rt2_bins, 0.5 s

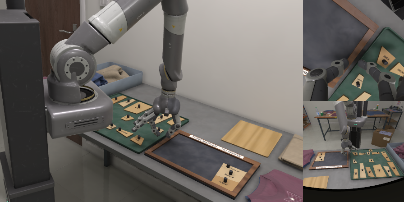R 475 92 67, -2 1 -100, -80 60 2, 22, tips 0 -24 176, 30 124 157, 0 21 178, -30 125 157. Base. Camera -195 -849 713, 49 77 -40, 86 -51 8

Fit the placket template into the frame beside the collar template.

0 83 209 128 128 127 97 219 128 128 128 128 128 128 128 128 128 128 128 128 128 128 128
